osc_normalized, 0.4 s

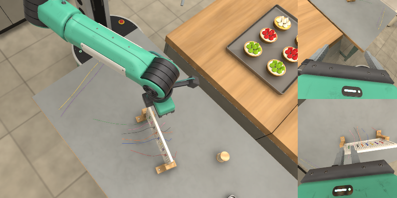R 766 -379 181, 4 10 -99, 92 -40 0, 20. L 452 27 135, 39 -65 -65, -84 -55 4, 110. Camera 883 -609 828, -22 32 -92, 71 70 7

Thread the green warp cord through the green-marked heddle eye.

[-0.006, -0.006, -0.159, -0.149, 0.069, -0.014, 0.64, -0.001, 0.001, 0.000, 0.000, 0.000, 0.000, -1.00]
